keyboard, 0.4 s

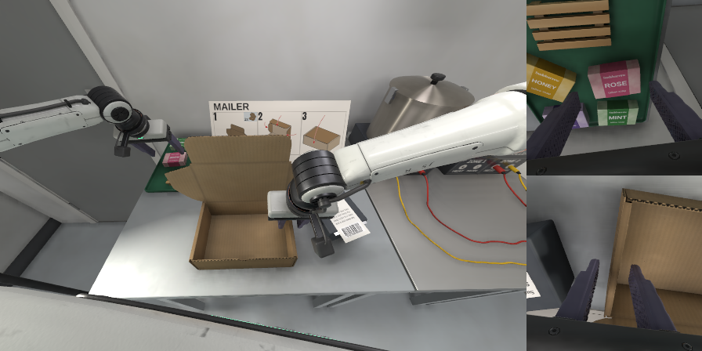R 72 439 214, -1 98 21, -100 0 -3, 40. L -350 423 486, -5 90 43, -99 0 -11, 92. Base. Head 9 49. Camera 1370, 0 75 66, 100 0 0

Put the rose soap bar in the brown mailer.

R> d1 r29 L> a1 f16 w7
